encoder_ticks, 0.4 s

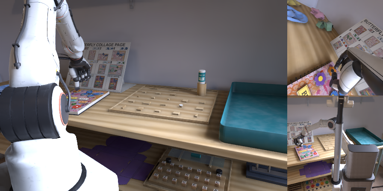R joints -52 34 87 0 25 -16, 495 600 31, 1 1 -100, 56 83 2, 4, tips 24 48 155, 26 83 156, 9 62 96, -14 59 86, -30 58 78. Torso joints 401. Base. Camera -88 -465 353, 69 66 -31, 68 -73 -4
1460,2431,3033,2048,2337,1869,4,24,48,155,26,83,156,9,62,96,-14,59,86,-30,58,78,401,0,0,2048

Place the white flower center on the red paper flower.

1545,2337,3142,2200,2345,1642,6,24,46,155,25,87,156,9,60,103,-15,58,91,-30,55,84,401,0,0,2048
